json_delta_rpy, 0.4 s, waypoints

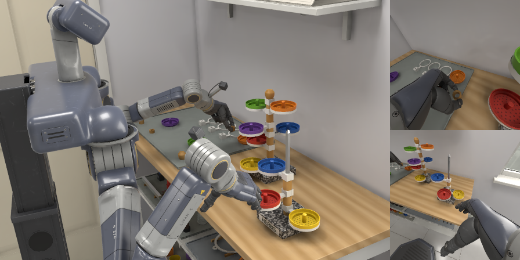R 321 -291 1072, -13 47 -87, 99 12 -9, 96, tips 15 -12 123, 21 106 124, 4 106 125, -13 107 122, -28 104 102. L 600 346 987, 39 -26 -88, -56 -83 -1, 11, tips 15 -27 125, 16 -63 126, 7 -44 68, -10 -41 61, -21 -41 54. Base. Camera -12 -1152 1631, 28 89 -37, 94 -32 -7

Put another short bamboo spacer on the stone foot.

{"right": {"position": {"x": 0.3, "y": 0.1, "z": 0.2}, "rotation": {"roll": 0.1, "pitch": 0.0, "yaw": 0.0}, "thumb": {"thumb_x": 0.0, "thumb_y": 0.1, "thumb_z": 0.0}}, "left": {"position": {"x": -31.4, "y": -71.6, "z": 65.2}, "rotation": {"roll": -0.2, "pitch": 0.3, "yaw": -1.3}, "grip": 0.00, "thumb": {"thumb_x": 1.0, "thumb_y": -8.0, "thumb_z": -2.0}, "index": {"index_x": 1.0, "index_y": 7.0, "index_z": -2.0}, "middle": {"middle_x": 0.0, "middle_y": 0.0, "middle_z": -1.0}, "ring": {"ring_x": 0.0, "ring_y": -1.0, "ring_z": -1.0}, "little": {"little_x": 0.8, "little_y": 0.7, "little_z": 0.6}}, "base": {"forward": 0.1, "left": 0.2, "turn_left": 0.0}}
